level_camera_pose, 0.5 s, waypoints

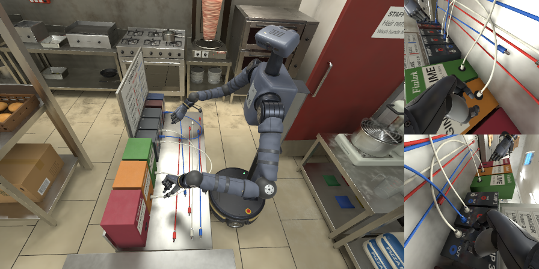R -153 878 1028, -67 73 12, -17 1 -98, 9, tips 16 30 124, 15 65 126, 6 44 70, -10 41 62, -22 40 56. L -131 872 465, -64 66 -39, 26 -30 -92, 8, tips 16 -31 124, 16 -64 125, 7 -44 68, -10 -41 60, -22 -40 55. Base. Camera 1002, 4 70 72, 100 -6 0
R462720507433573512483501402009t500500500i500500500m500500500r500500500l500500500 L467718366436566461526470408008t500500500i500500500m500500500r500500500l500500500 B500500500

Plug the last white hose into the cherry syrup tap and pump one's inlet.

R469711515441572538447501415009m500501503r500500504l500500503 L475711357446565446559483421008t500501500m499500505r500500506l500501504
